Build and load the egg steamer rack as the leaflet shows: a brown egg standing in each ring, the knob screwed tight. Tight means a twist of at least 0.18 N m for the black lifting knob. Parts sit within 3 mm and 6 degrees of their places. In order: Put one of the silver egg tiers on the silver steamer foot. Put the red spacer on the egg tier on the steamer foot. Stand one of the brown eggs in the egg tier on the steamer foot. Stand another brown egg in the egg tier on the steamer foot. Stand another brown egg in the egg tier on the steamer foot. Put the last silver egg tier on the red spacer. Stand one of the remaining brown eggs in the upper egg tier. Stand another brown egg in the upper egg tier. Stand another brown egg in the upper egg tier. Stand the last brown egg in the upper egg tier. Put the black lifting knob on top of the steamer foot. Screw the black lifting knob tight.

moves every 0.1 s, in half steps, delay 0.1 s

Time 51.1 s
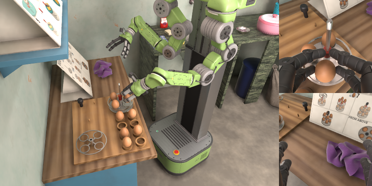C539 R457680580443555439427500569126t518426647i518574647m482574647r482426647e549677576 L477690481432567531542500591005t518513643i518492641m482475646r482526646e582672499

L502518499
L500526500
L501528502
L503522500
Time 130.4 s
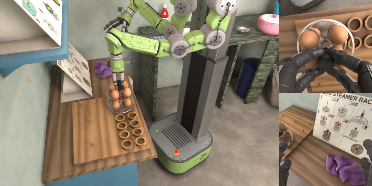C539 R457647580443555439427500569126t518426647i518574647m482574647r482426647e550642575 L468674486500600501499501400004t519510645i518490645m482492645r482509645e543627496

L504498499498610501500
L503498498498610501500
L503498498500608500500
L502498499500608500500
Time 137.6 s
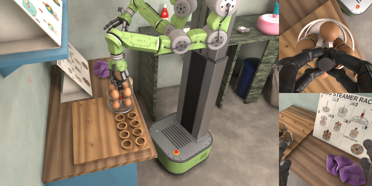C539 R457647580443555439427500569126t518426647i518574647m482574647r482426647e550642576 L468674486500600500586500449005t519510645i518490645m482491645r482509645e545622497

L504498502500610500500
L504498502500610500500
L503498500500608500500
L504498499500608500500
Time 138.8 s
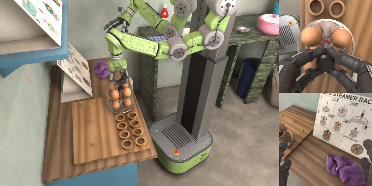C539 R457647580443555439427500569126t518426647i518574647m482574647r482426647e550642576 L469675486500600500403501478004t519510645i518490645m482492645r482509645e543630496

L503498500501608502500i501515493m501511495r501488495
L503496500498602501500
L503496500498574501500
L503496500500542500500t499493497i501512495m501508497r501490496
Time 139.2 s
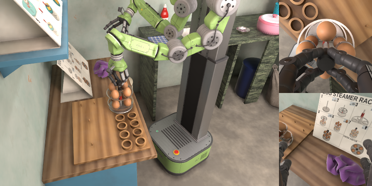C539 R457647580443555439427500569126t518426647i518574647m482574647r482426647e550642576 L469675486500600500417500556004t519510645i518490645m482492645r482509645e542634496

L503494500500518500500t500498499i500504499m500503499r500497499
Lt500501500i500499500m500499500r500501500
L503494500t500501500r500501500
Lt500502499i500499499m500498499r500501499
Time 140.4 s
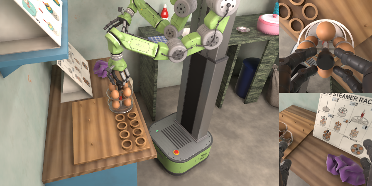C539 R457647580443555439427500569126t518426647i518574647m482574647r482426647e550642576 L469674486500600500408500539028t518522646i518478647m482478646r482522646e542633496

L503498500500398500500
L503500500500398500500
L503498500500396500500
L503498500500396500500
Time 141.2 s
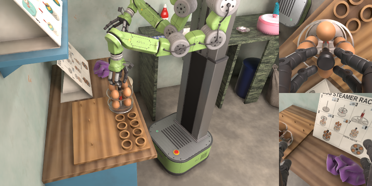C539 R457647580443555439427500569126t518426647i518574647m482574647r482426647e550642576 L469674486500600500461500408028t518522647i518478647m482478646r482522646e544625497

L502498499500398500500
L502500499500398500500
L503498500500396500500
L503498500500396500500
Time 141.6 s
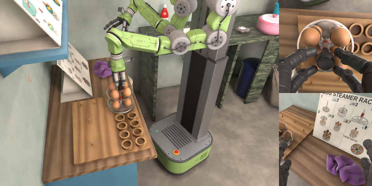C539 R457647580443555439427500569126t518426647i518574647m482574647r482426647e550642576 L469674486500600500537500407028t518522647i518478647m482478646r482522646e544622497

L503498500500398500500
L503498500500398500500
L503498500500398500500e502490499
L503498500500398500500
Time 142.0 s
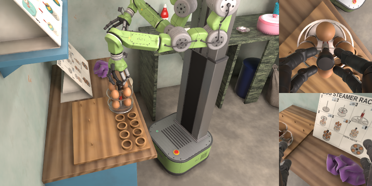C539 R457647580443555439427500569126t518426647i518574647m482574647r482426647e550642576 L469674486500600500592500460028t518522647i518478647m482478646r482522646e545618497

L502500499500398500500
L502498499500396500500
L503498500498396501500
L503498500498398501500e503496500
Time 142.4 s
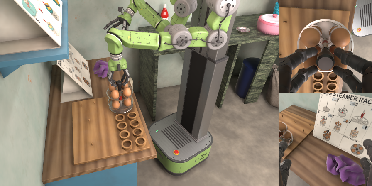C539 R457647580443555439427500569126t518426647i518574647m482574647r482426647e550642576 L468674486500600500593500537028t518522647i518478647m482478646r482522646e545615497

L503500500500398500500
Re498500501 L503498500500396500500e499502498
L502496499500398500500
L503500500500398500500
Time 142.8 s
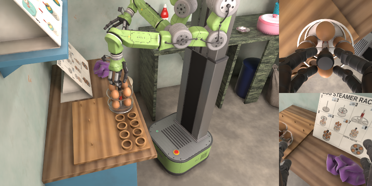C539 R457647580443555439427500568126t518426647i518574647m482574647r482426647e549643576 L469674486500600500540500592028t518522647i518478647m482478646r482522646e545614497

L503498500500398500500
L503498500500396500500
L503498500498408501500
L503498500498438501500
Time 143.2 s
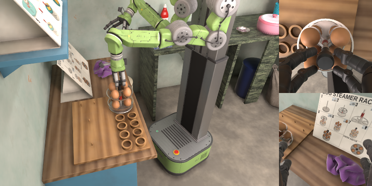C539 R457647580443555439427500569126t518426647i518574647m482574647r482426647e549643576 L469674486500600500465500594028t518522647i518478647m482478646r482522646e545610497

L503498500500468500500t500495500i500505500m500503501r500496501
L502498499501484502500t500494500i500510500m500509501r500490501
Lt500494500i500505500m500510500r500490500
Lt500494500i500506500m500506500
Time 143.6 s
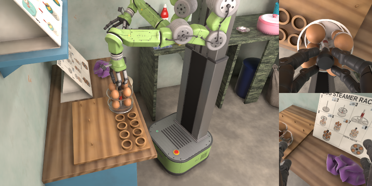C539 R457647580443555439427500569126t518426647i518574647m482574647r482426647e549643576 L469674486500600500444499583017t518517647i518484647m482483647r482516647e545608497

L503498500500500500500t500497499i500504499m500503499r500496498
Lt500495498i500509497m500508497r500492497
Lt500492496i500513494m500513494r500487494
L503498500500504500500r500488495
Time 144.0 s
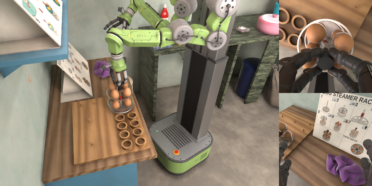C539 R457647580443555439427500569126t518426647i518574647m482574647r482426647e549643576 L469674486500600500444500583010t519513646i518487646m482488646r482511646e545608497

Re500498500 L503500500500516500500m500510496e497514500
L502502499500538500500t500493497i500512495m500508497
L500500500500572500500t499492497i500513495r500490496
L500500500500598500500t499491496i500515494m500509496r500488495
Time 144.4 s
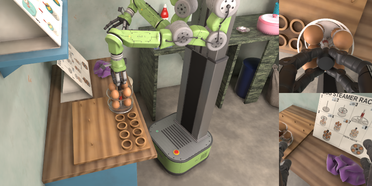C539 R457647580443555439427500569126t518426647i518574647m482574647r482426647e550642576 L469674486500600500463500593008t519512646i518488646m482491645r482509645e545611497

L501500502500606500500t499490495i500517492m500511495r500487494
L501500502500608500500
L501500502501610502500
L501500502501610502500
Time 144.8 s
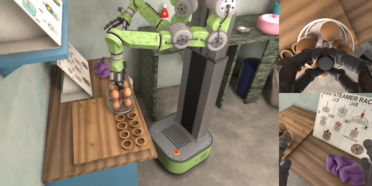C539 R457647580443555439427500569126t518426647i518574647m482574647r482426647e549642576 L469674486500600500541500591007t519511645i518488646m482491645r482508645e545613497

L501500502500608500500
L501500502500608500500
L502500503500610500500
L502500503500610500500
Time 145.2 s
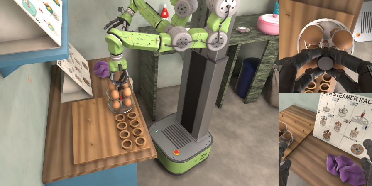C539 R457647580443555439427500569126t518426647i518574647m482574647r482426647e550642576 L469674486500600500598500522007t519511645i518488646m482492645r482508645e545618497

L502500503500610500500
L504498502500608500500
L504498502500608500500
L504500502500608500500
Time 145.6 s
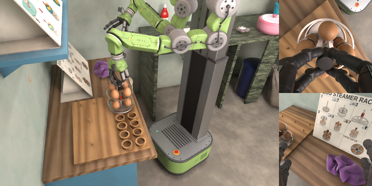C539 R457647580443555439427500569126t518426647i518574647m482574647r482426647e550642576 L468674486500600500582500443007t519511645i518488646m482492645r482508645e545621497

L504498502500610500500
L504498502500610500500
L504500502500608500500
L506498501500608500500
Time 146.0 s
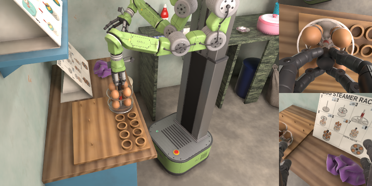C539 R457647580443555439427500569126t518426647i518574647m482574647r482426647e550642576 L468674486500600500514500401007t519512645i518489645m482492645r482508645e544625497

L506498501500610500500
L504498499498610501500
L504498499498608501500
L504498499500608500500
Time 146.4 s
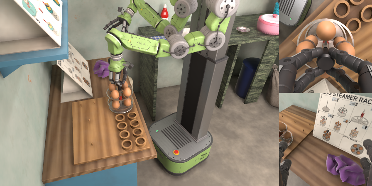C539 R457647580443555439427500569126t518426647i518574647m482574647r482426647e550642576 L468674486500600500445500417007t519512645i518489645m482492645r482508645e544627497

L504498499500608500500t499490496i501517492m501509496r501489495
L504498499500608500500
L504498499500610500500
L503498498500610500500
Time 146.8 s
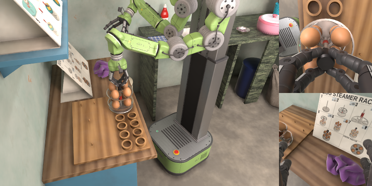C539 R457647580443555439427500569126t518426647i518574647m482574647r482426647e550642576 L469674486500600500400500494007t519512645i518489645m482492645r482508645e542631496

L502498499500608500500
L502498499501594502500
L502498499501564502500
L502496499500534500500t499494498i500511496m500505498r500493498
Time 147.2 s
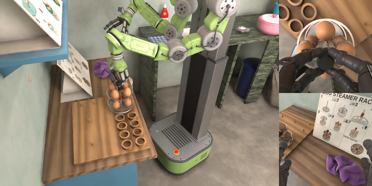C539 R457647580443555439427500569126t518426647i518574647m482574647r482426647e550642576 L469674486500600501416500554007t519511645i518489645m482492645r482508645e542634496

L502494499500514500500t500499500i500502500m500501500r500499500
Lt500501500i500499500m500499500r500501500
Lt500501499i500499499m500499499r500501499
L502496499t500502499i500499499m500498499r500502499
Lt500502500i500498500m500497500
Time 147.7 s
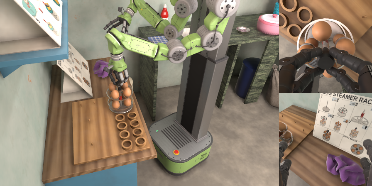C539 R457647580443555439427500569126t518426647i518574647m482574647r482426647e550642576 L469674486500600500423500563012t519514646i518486646m482490645r482510645e542634496

Lt499508500i500493500m500490501r500510500e497512500
L502496499t499508501i500491500m500488501r500512501
Lt499505501i500494500m500490501r500511501
Lt500501501i500498501m500496501r500505501
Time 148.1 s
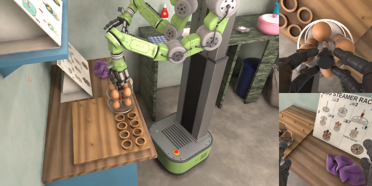C539 R457647580443555439427500569126t518426647i518574647m482574647r482426647e550642576 L469673486500600500422500563027t518522646i518479646m482480646r482520646e541634496

Lr500501501
hold
L504500502r500499500
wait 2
L504500499500454500500t500502500i500498500m500499500r500501500
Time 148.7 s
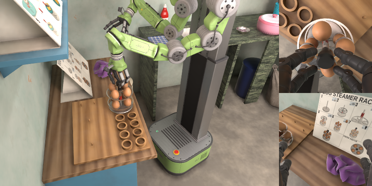C539 R457647580443555439427500569126t518426647i518574647m482574647r482426647e550642576 L469674486500600500422500563028t519522647i518478647m482478647r482522647e541635496

L504498499500408500500t500507500i500493500m500493500r500507500
L502498499498392501500e504490499
L502498499498392501500
L503498500500392500500
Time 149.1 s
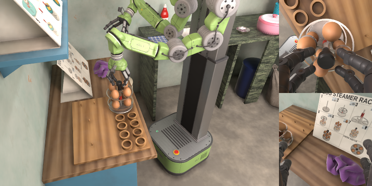C539 R457647580443555439427500569126t518426647i518574647m482574647r482426647e550642576 L469674486500600500400500503040t519528647i518472647m482472647r482528647e543632496

L503498500500392500500
L503500500500392500500
L503498500500390500500
L503498500500390500500e502486499
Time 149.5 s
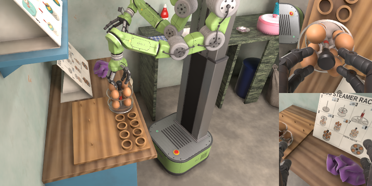C539 R457647580443555439427500569126t518426647i518574647m482574647r482426647e550642576 L469674486500600500423500436042t519529647i518471647m482471647r482529647e543629497

L503498500500392500500
L501498502501392502500
L502498499500392500500
L503500498500392500500
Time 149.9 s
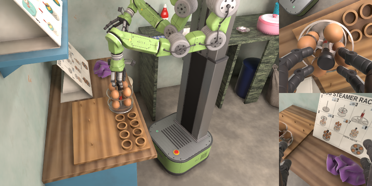C539 R457647580443555439427500569126t518426647i518574647m482574647r482426647e550642576 L469674486500600500495500400042t519529647i518471647m482471647r482529647e544626497

L503498500500390500500
L503498500500390500500e500486500
L503498500501392502500
L503500500501392502500
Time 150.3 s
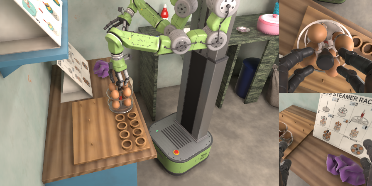C539 R457647580443555439427500569126t518426647i518574647m482574647r482426647e550642576 L469674486500600500570500429042t519529647i518471647m482471647r482529647e545621497

L501500502500396500500
L502498509500424500500
L500496517500454500500
L500498520500466500500
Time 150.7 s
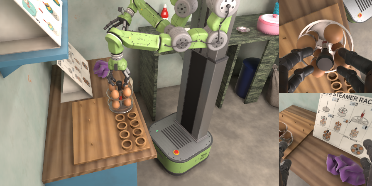C539 R457647580443555439427500569126t518426647i518574647m482574647r482426647e550642576 L469674487500600500600500493042t519529647i518471647m482471647r482529647e545618497

L499496518500470500500
L501498512500482500500
hold
hold
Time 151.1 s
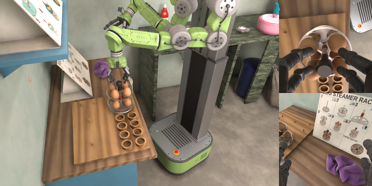C539 R457647580443555439427500569126t518426647i518574647m482574647r482426647e550642576 L468673491500600500599500515042t519529647i518471647m482471647r482529647e545616498

hold
hold
L501500502t500497500i500503500m500503500r500497500
L500502500t500491500i500509500m500508500r500492500
Lt500488500i500513500m500512500r500488500
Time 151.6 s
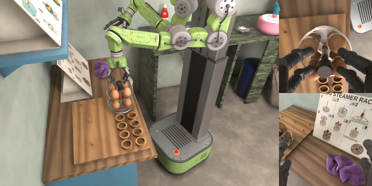C539 R457647580443555439427500569126t518426647i518574647m482574647r482426647e550642576 L468674491500600500599500514038t519527647i518473647m482472647r482528647e545616498

Lt500488500i500513500m500512500r500488500
L503498500t500495500i500508500m500502500
Lt500495500i500506500m500499499r500500499
Lt500497499i500505498m500509497r500491497
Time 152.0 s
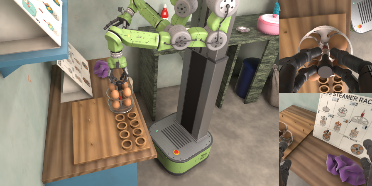C539 R457647580443555439427500569126t518426647i518574647m482574647r482426647e550642576 L468674490500600500599500514013t519514647i518486647m482477648r482521648e545616498

Lt500489495i500516492m500523492r500479492
Lt500481490i500527484m500536484r500466484
Lt500478487i500530480m500542477r500459477
L503498500501508502500t500481489i500526483
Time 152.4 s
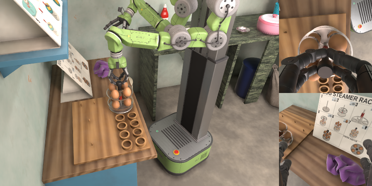C539 R457647580443555439427500569126t518426647i518574647m482574647r482426647e550642576 L468674490500600500599500514000t519506644i518497642m482480647r482520647e545616498

L508498501501538502500t500482489i500525483m500541477r500459477
L514498499500566500500
L515498497500580500500
Re500498500 L515498497500582500500e507524500
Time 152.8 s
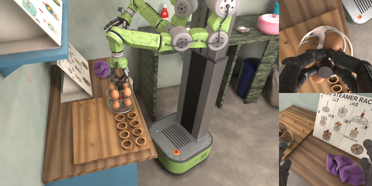C539 R457647580443555439427500569126t518426647i518574647m482574647r482426647e550642576 L470674490500600500596500472000t519506643i518497642m482480647r482520647e546619498

L514498495498582501500
L512500493500582500500
L511498492500582500500
L510498490500582500500
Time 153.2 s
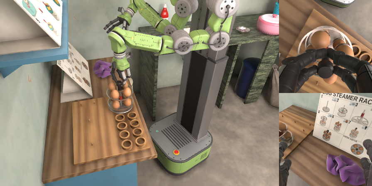C539 R457647580443555439427500568126t518426647i518574647m482574647r482426647e550642576 L472674489500600500562501421000t519506643i518497642m482480647r482520647e548623498

L507500490500582500500
L505500489500578500500
L505498489498568501500
L501500492498560501500
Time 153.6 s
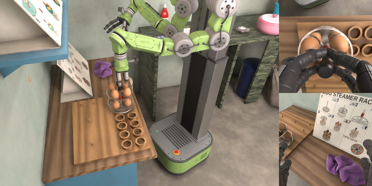C539 R457647580443555439427500569126t518426647i518574647m482574647r482426647e550642576 L473674486499600500509500400000t519506643i518497642m482480647r482520647e548626497

L501500492500556500500
L500500493500554500500
L500500493500556500500
L500500493500556500500
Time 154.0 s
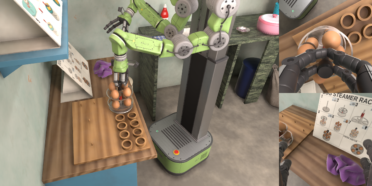C539 R457647580443555439427500569126t518426647i518574647m482574647r482426647e550642576 L473674485500600500472500404000t519506643i518497642m482480647r482520647e548627496

L498500494500554500500
L496500495500554500500
L496500495498556501500
L496500495498556501500
